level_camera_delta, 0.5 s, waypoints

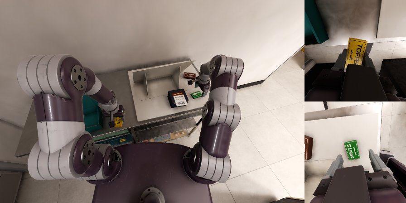R 351 691 542, 17 98 7, 34 1 -94, 81. L -200 646 297, 0 100 1, 100 0 0, 49. Base. Head 0 57. Camera 782, 0 84 54, 100 0 0

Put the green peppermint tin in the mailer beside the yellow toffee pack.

R497563511498498501491 L501500501500500500497 B500500500
